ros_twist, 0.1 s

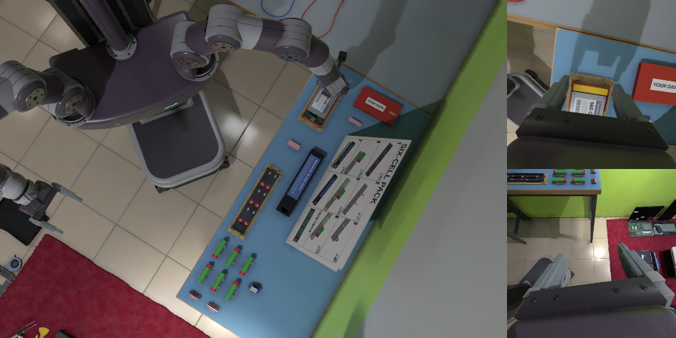R 339 -324 191, 56 38 -73, 68 -72 15, 94. L 215 601 39, -20 27 -94, 79 61 1, 80. Base. Camera 609 141 1537, -15 7 -99, 36 93 1

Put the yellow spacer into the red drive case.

right_twist: {linear: {x: 0.000, y: 0.000, z: 0.000}, angular: {x: 0.00, y: 0.00, z: 0.00}}
right_gripper: {position: 0.094}
left_twist: {linear: {x: -0.058, y: -0.033, z: 0.008}, angular: {x: 0.00, y: 0.00, z: 0.00}}
left_gripper: {position: 0.080}
cmd_vel: {linear: {x: 0.000, y: 0.000}, angular: {z: 0.00}}
